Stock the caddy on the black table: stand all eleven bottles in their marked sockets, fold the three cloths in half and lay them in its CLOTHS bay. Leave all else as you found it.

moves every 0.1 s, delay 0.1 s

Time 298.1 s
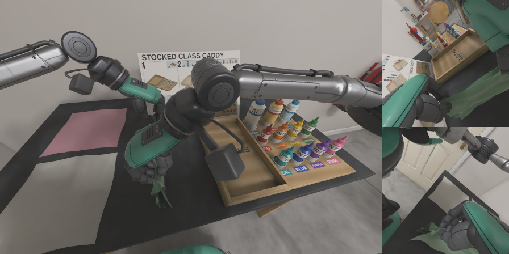C544 R484566277499600499403498477000t516543622i521557625m504554624r488552621l472554609e590527293 L475566321501600500403501475000t516457623i521443625m504444625r488449622l473446609e392533259 E491531

R511483503 L512484503500501500500
R508490502 L509490502
R504495501
hold
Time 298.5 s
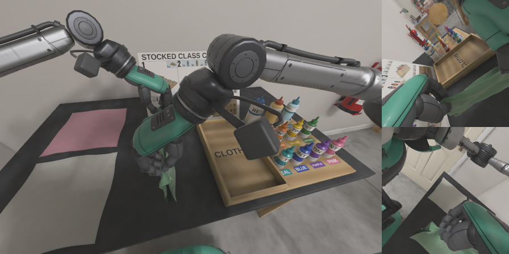C544 R488560278499600499403499477000t516543622i521557625m504554624r488552621l472554609e595526290 L479560322501600500403500477000t516457623i521443625m504444625r488449622l473446609e396530263 E491531

hold
hold
hold
hold
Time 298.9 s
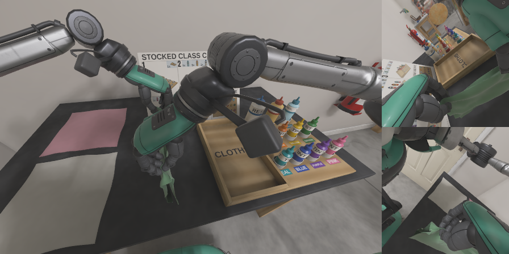C544 R488560278499600499403499477000t516543622i521557625m504554624r488552621l472554609e595526290 L479560322501600500403501477000t516457623i521443625m504444625r488449622l473446609e396530263 E491531

hold
hold
hold
hold
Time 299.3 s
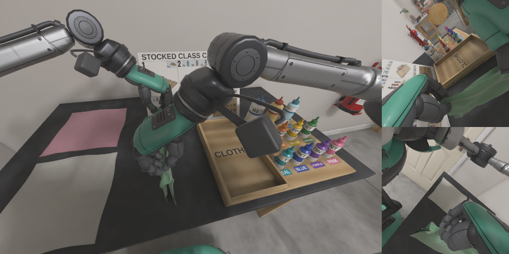C544 R488560278499600499403499477000t516543622i521557625m504554624r488552621l472554609e595526290 L479560322501600500403501477000t516457623i521443625m504444625r488449622l473446609e396530263 E491531

hold
hold
hold
hold
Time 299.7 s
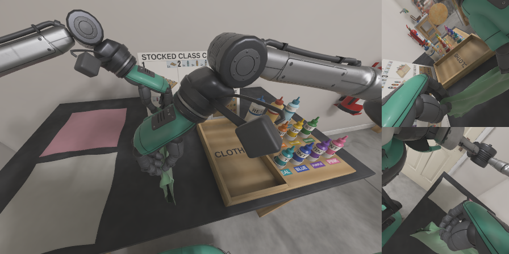C544 R488560278499600499403499477000t516543622i521557625m504554624r488552621l472554609e595526290 L479560322501600500403501477000t516457623i521443625m504444625r488449622l473446609e396530263 E491531

hold
hold
hold
R505500501 L505499501
R510500503500499499500 L511500502500500499500
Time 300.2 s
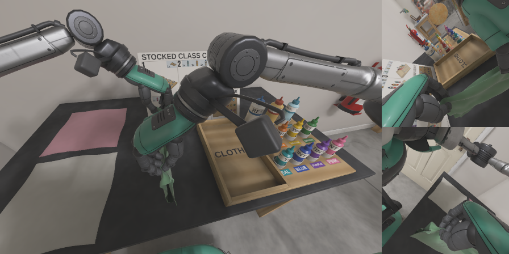C544 R488560278499600499403499477000t516543622i521557625m504554624r488552621l472554609e595526290 L479560322501600500403501477000t516457623i521443625m504444625r488449622l473446609e396530263 E491531

R518501505500499498500 L518501504500500498500
R524502506501500498500e520501486 L524502505501500498500
R528503507501500498500 L528503506501500498500
R529504507501499497500 L529504506501500497500
